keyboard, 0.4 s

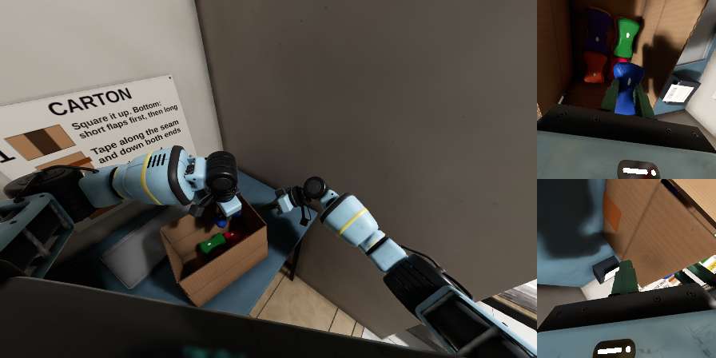R -21 505 412, -83 55 8, -37 -43 -83, 0. L -139 458 355, -16 97 18, -60 -24 77, 26. Base. Head 9 41. Camera 649, 0 66 75, 100 0 0

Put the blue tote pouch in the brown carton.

L> d10 f91 w22 x1
